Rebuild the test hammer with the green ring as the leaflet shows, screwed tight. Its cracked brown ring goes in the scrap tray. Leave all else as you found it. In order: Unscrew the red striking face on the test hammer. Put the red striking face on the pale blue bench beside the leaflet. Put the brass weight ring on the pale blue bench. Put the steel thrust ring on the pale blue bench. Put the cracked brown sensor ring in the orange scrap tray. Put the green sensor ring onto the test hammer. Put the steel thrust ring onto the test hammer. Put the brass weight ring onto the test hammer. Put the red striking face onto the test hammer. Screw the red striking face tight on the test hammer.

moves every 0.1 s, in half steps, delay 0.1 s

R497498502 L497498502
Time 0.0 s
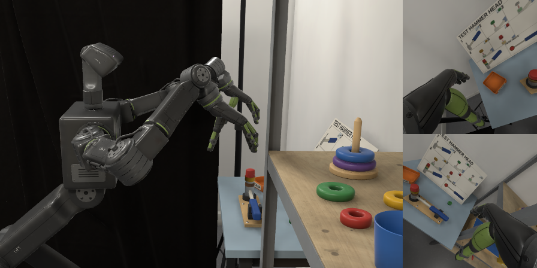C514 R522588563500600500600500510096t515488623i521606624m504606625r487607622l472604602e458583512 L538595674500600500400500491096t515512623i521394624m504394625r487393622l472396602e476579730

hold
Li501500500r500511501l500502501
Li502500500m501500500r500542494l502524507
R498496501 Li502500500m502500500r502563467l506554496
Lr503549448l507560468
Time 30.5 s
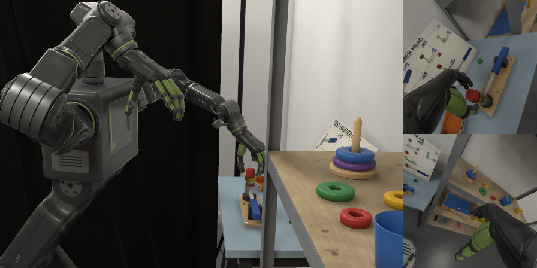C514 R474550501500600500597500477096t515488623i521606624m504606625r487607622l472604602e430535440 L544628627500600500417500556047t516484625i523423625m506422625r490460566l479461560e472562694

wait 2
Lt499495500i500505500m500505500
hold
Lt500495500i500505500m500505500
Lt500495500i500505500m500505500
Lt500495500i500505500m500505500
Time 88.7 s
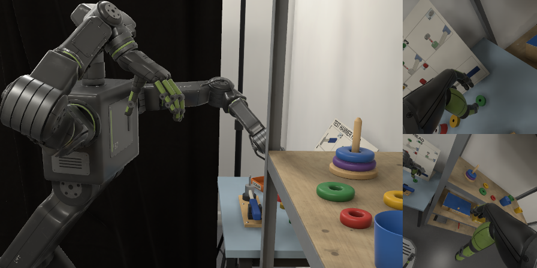C514 R475550500500600500597500477096t515488623i521606624m504606625r487607622l472604602e431536440 L576642586500600500400500505040t515481624i524426625m507425625r490460566l479461559e516564650

L498514501
L498502501
hold
hold
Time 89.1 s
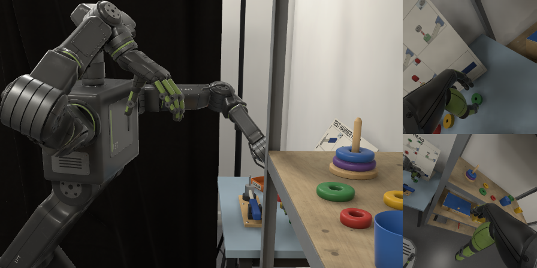C514 R475550500500600500597500477096t515488623i521606624m504606625r487607622l472604602e431536440 L576647586500600500400500504040t515481624i524426625m507425625r490460566l479461559e517567649

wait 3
L498498504t500503500i500496500m500497500
L494500506
L493502507
L494506506
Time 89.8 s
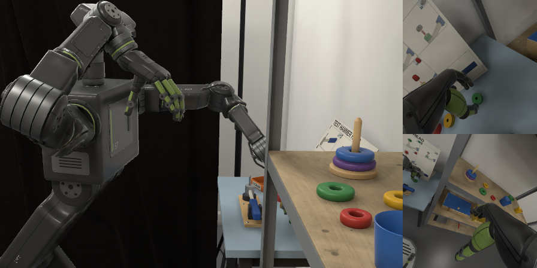C514 R475550500500600500597500477096t515488623i521606624m504606625r487607622l472604602e431536440 L575647587500600500400500504045t515483624i524423625m507423625r490460566l479461559e516567650

L498508504
L498510501
L497510499
L498510501
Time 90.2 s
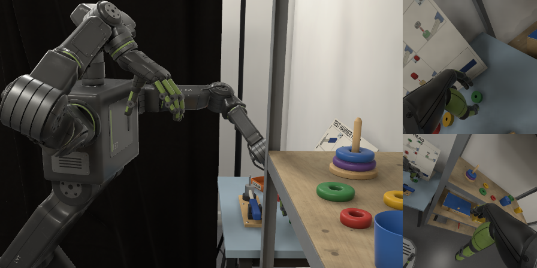C514 R475550500500600500597500477096t515488623i521606624m504606625r487607622l472604602e431536440 L575649587500600500400500504046t515484624i524422625m507422625r490460566l479461559e516568650

L498508501
L498508501
L498508501
L498508501
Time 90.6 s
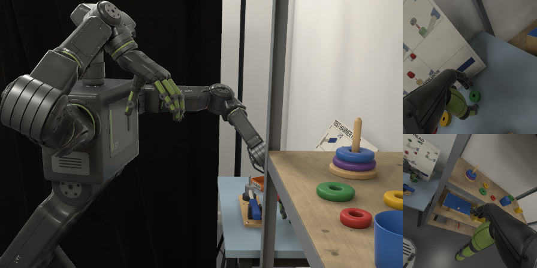C514 R475550500500600500597500477096t515488623i521606624m504606625r487607622l472604602e431536440 L575651587500600500400500504046t515484624i524422625m507422625r490460566l479461559e516570650

L498510501
L498510501
L498508501
L498498501
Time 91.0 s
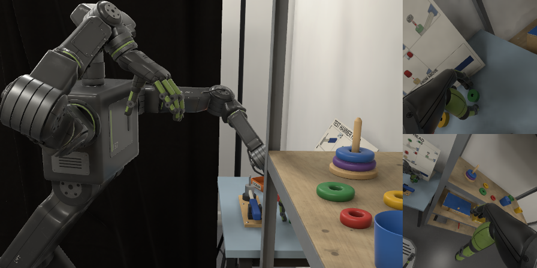C514 R474550500500600500597500477096t515488623i521606624m504606625r487607622l472604602e431536440 L575653587500600500400500504047t514484624i524422625m507423625r490460566l479461559e516571649

Lm499500500
hold
hold
L497498502
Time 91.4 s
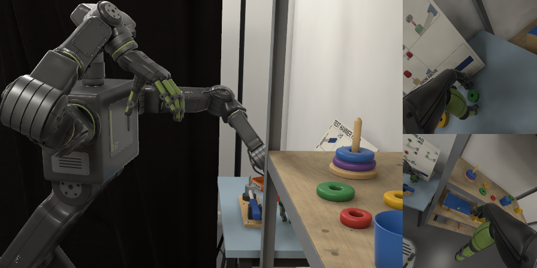C514 R475550500500600500597500477096t515488623i521606624m504606625r487607622l472604602e431536440 L575653587500600500400500504047t514484624i524422625m506423625r490460566l479461559e516571649

hold
Lt501495500i500505500m501504500
hold
Lt500496500i500505500m500504500
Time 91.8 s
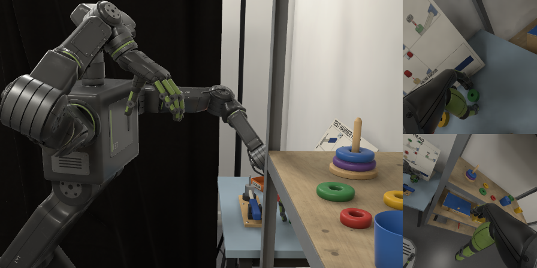C514 R475550500500600500597500477096t515488623i521606624m504606625r487607622l472604602e431536440 L575653587500600500400500504043t515482624i524425625m506425625r490460566l479461559e516571649

Lt500496500i500505500m500505500
Li500504500
Lt500496500i500504500m500504500
Lt500496500i500504500m500504500
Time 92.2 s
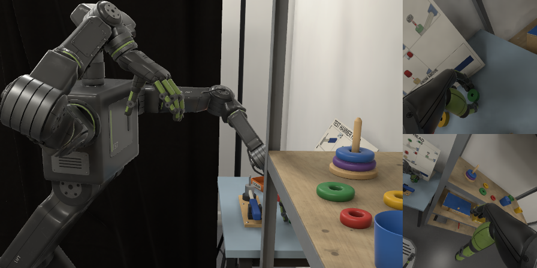C514 R475550500500600500597500477096t515488623i521606624m504606625r487607622l472604602e431536440 L575653587500600500400500504033t515479624i524431625m506430625r490460566l479461559e516571649

Lt500496500i500504500m500504500
Lt500496500i500505500m500504500
Lt500501500i499500500m500504500
Lm500505500
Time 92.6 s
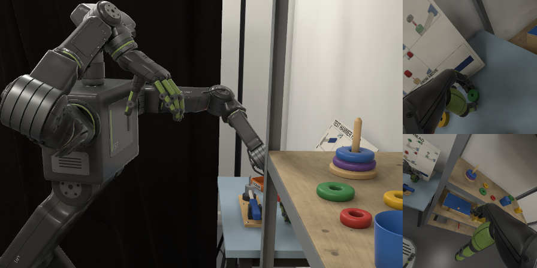C514 R475550500500600500597500477096t515488623i521606624m504606625r487607622l472604602e431536440 L575653587500600500400500504027t515477624i524434626m506435625r490460566l479461559e516571649

Lt500497500i499502500m500500499
Lt500491499i500505499m500501499r500500499l500500499
Lt501487498i500506499m500503499r500500497l500500497
L498492501t501487497i499506498m500505498l501500497
